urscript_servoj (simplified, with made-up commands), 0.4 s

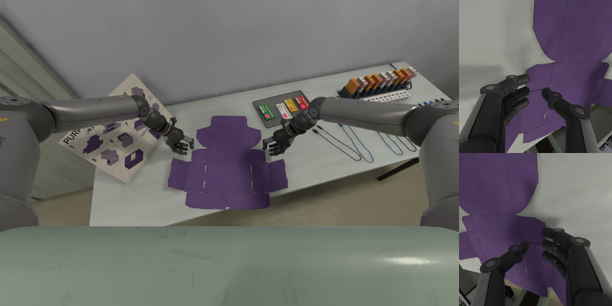R joints 73 38 -111 74 -41 15 -141, 565 -187 67, 1 42 -91, -1 -91 -42, 20, tips 0 -20 145, 23 18 147, 0 18 147, -23 18 146. L joints 75 37 -114 71 -40 19 -142, 570 198 68, -1 -42 -91, -1 -91 42, 19, tips 0 19 145, 23 -18 147, 0 -18 147, -23 -18 147. Torso joints 871. Base. Head 0 60. Camera 122 0 801, 50 0 -87, 0 -100 0
right: servoj([1.2789, 0.6657, -1.9333, 1.2889, -0.7100, 0.2583, -2.4583])
right: rq_move(215)
right: set_thumb([0.000, -0.020, 0.145])
right: set_index([0.023, 0.018, 0.147])
right: set_middle([0.000, 0.018, 0.147])
right: set_ring([-0.023, 0.018, 0.146])
left: servoj([1.3102, 0.6478, -1.9918, 1.2421, -0.6952, 0.3282, -2.4763])
left: rq_move(216)
left: set_thumb([0.000, 0.019, 0.145])
left: set_index([0.023, -0.018, 0.147])
left: set_middle([0.000, -0.018, 0.147])
left: set_ring([-0.023, -0.018, 0.147])
set_torso([0.871])
set_base([0.000, 0.000, 0.0000])
set_head([0.0000, 1.0482])

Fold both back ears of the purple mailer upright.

right: servoj([1.2117, 0.5998, -1.9514, 1.1741, -0.6616, 0.2813, -2.4950])
right: rq_move(214)
right: set_thumb([0.000, -0.019, 0.145])
right: set_index([0.023, 0.019, 0.147])
left: servoj([1.2337, 0.5954, -2.0040, 1.1381, -0.6327, 0.3403, -2.5071])
left: set_thumb([0.000, 0.019, 0.146])
left: set_index([0.023, -0.019, 0.147])
left: set_ring([-0.023, -0.017, 0.147])
set_base([0.000, 0.000, -0.0001])
set_head([0.0026, 1.0462])
